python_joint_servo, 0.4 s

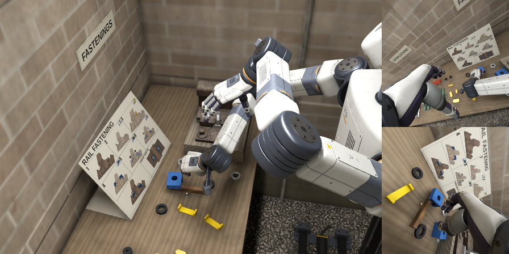R joints 60 30 -89 93 21 -96 70, 565 -196 111, -10 -47 -88, 98 -19 0, 30, tips 15 24 124, 24 69 126, 6 70 125, -10 40 66, -21 40 59. L joints 126 10 -91 106 -92 89 -85, 446 -68 503, 0 0 -100, -100 0 0, 96, tips 15 12 123, 21 -106 124, 4 -106 125, -13 -107 122, -28 -104 102. Torso joints 812. Base. Camera 458 796 1223, 8 -74 -66, -100 -6 -6
right.servo_j([1.056, 0.516, -1.548, 1.630, 0.367, -1.671, 1.220])
right.gripper.move(0.030)
right.move_thumb(0.015, 0.024, 0.124)
right.move_index(0.024, 0.069, 0.126)
right.move_middle(0.006, 0.070, 0.125)
right.move_ring(-0.010, 0.040, 0.066)
right.move_little(-0.021, 0.040, 0.059)
left.servo_j([2.191, 0.182, -1.589, 1.842, -1.602, 1.557, -1.481])
left.gripper.move(0.096)
left.move_thumb(0.015, 0.012, 0.123)
left.move_index(0.021, -0.106, 0.124)
left.move_middle(0.004, -0.106, 0.125)
left.move_ring(-0.013, -0.107, 0.122)
left.move_little(-0.028, -0.104, 0.102)
torso.move(0.812)
base.move(0.000, 0.000, 0.000)

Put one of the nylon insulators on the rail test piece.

right.servo_j([1.030, 0.180, -1.549, 1.223, 0.360, -1.729, 1.275])
right.gripper.move(0.031)
right.move_index(0.024, 0.070, 0.125)
right.move_ring(-0.010, 0.041, 0.066)
right.move_little(-0.022, 0.040, 0.058)
left.servo_j([2.192, 0.180, -1.588, 1.839, -1.600, 1.558, -1.482])
torso.move(0.811)
